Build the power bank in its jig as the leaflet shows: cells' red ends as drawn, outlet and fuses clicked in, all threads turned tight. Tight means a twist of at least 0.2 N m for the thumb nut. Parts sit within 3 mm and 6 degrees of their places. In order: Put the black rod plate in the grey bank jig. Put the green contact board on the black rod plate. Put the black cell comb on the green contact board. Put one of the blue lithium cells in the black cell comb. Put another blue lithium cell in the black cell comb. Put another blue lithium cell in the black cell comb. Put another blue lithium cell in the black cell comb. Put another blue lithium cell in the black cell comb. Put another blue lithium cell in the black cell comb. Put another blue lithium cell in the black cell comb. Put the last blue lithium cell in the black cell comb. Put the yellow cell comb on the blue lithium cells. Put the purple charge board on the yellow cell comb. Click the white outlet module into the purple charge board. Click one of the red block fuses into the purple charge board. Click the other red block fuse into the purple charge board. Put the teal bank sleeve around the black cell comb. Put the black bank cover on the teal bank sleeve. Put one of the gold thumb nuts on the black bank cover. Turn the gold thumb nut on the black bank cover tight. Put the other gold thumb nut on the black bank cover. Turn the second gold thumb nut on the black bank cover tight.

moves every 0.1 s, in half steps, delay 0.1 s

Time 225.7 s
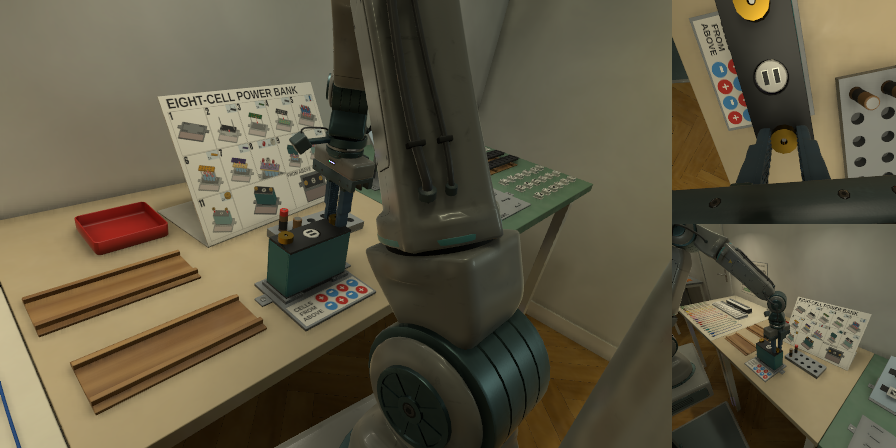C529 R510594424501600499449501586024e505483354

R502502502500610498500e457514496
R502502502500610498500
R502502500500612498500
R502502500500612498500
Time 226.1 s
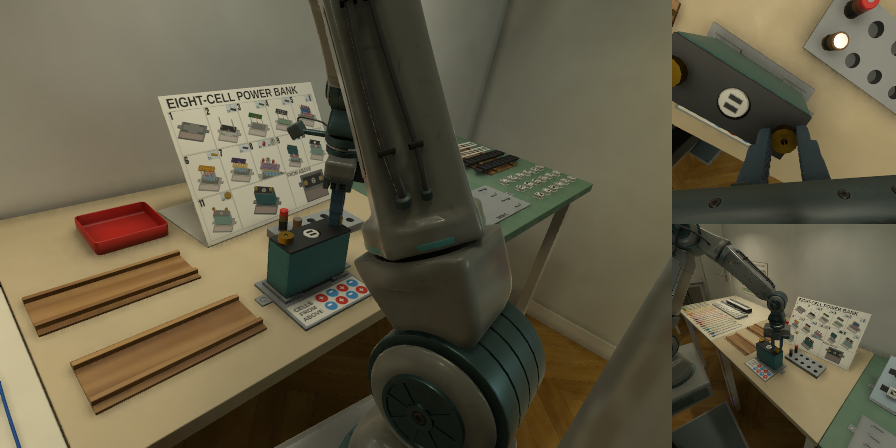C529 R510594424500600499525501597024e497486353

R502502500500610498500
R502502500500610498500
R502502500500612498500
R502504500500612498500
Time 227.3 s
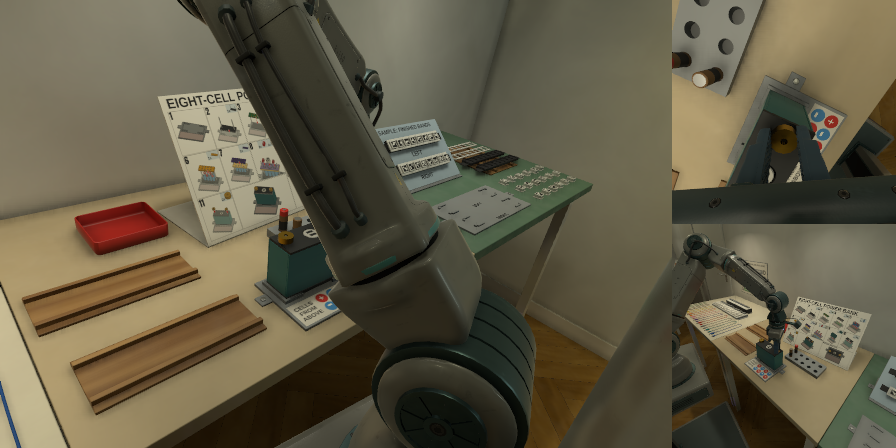C529 R511594424500600500596500473024e477497352

R500502498498410500500
R500500502500390500500
R502500500500390502500
R500500500500388500500
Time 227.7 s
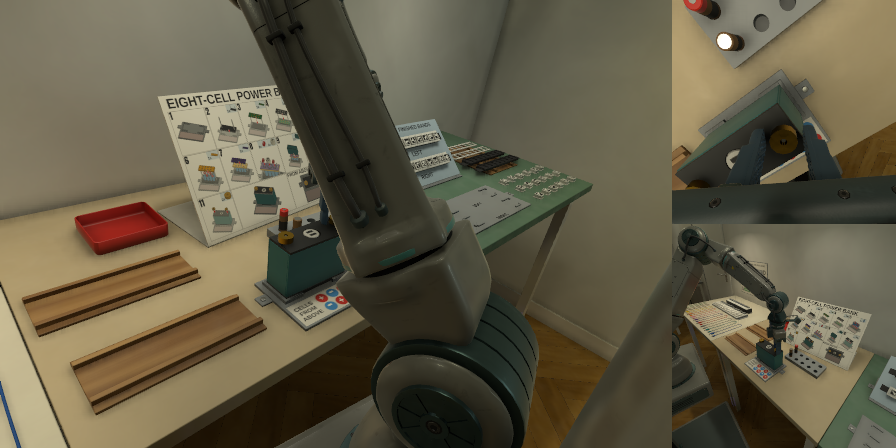C529 R510594424501600499595499532036e483493352

R500498500500388500500
R500498500500390500500
R500498500500390502500
R500500500498390502500
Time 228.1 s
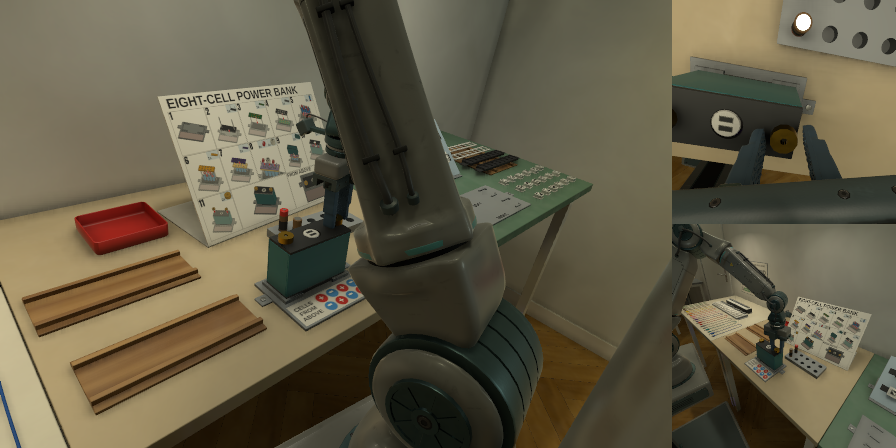C529 R510594424501600499544500590036e493488353

R500500500500390500500
R500500500500390500500
R500498500500390500500
R500498500498390500500
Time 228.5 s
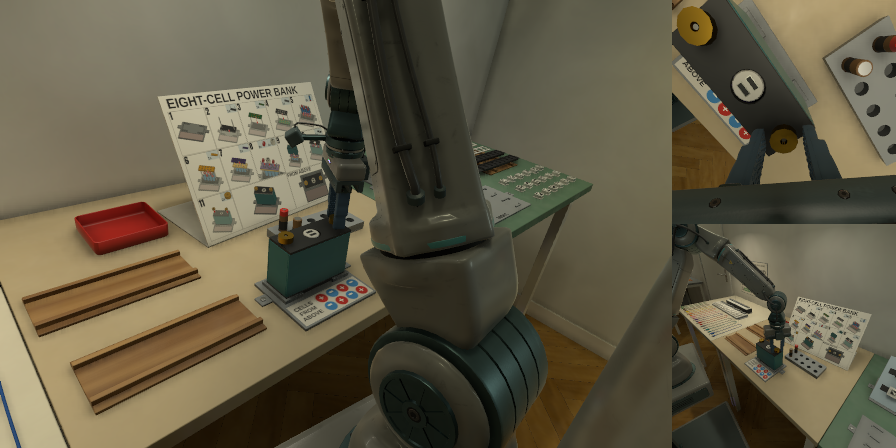C529 R510594424501600499467501594036e501484353

R500500500498388500500
R500500500500388500500
R502500500500390502500
R500498500498390502500
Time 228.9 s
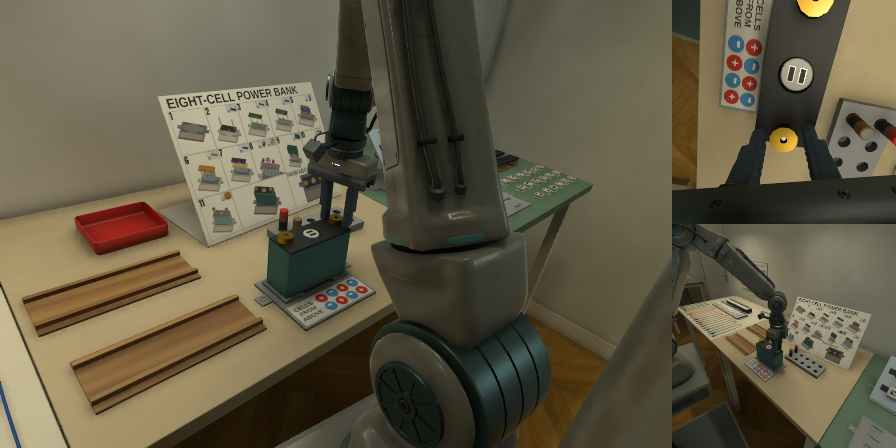C529 R510594424501600500409501542036e508483354

R500500500498390500500
R500500500500390500500
R500500500500390500500
R500498500500390500500
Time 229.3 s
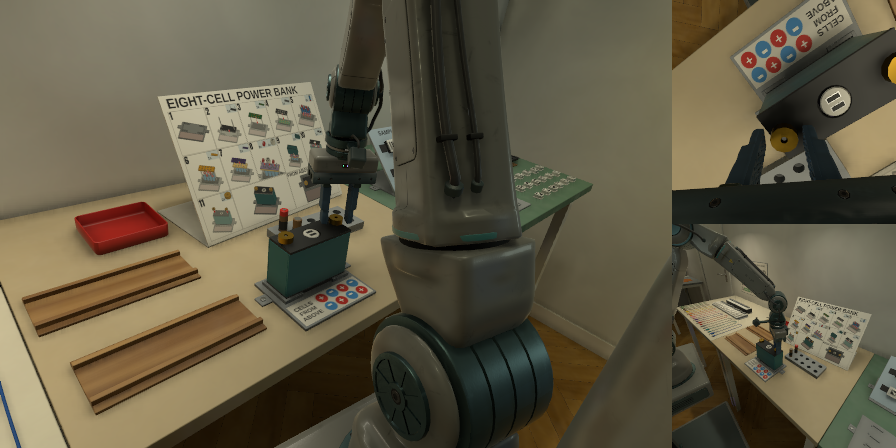C529 R510594424501600499406501466036e513482355

R500500500500388500500
R500500498500388500500
R502500500498390500500
R500498500498390500500
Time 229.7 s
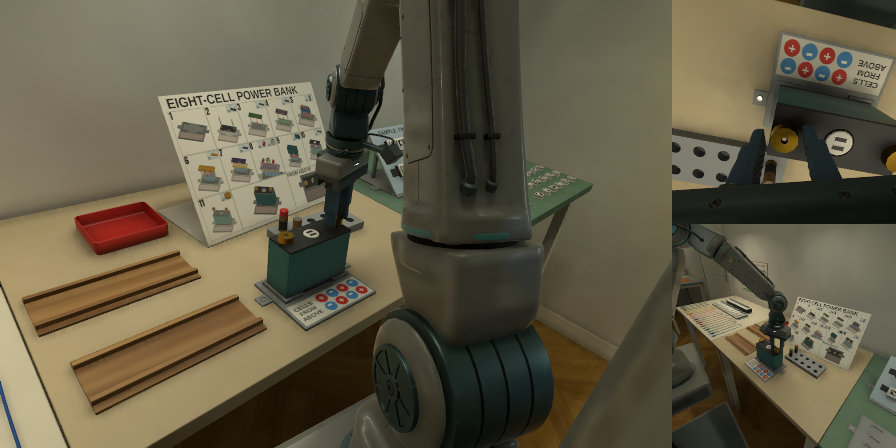C529 R510594424501600500459500409036e518481355

R500500500500390500500
R500500500500390502500e512498503
R500500500500390502500
R500500500500388500500
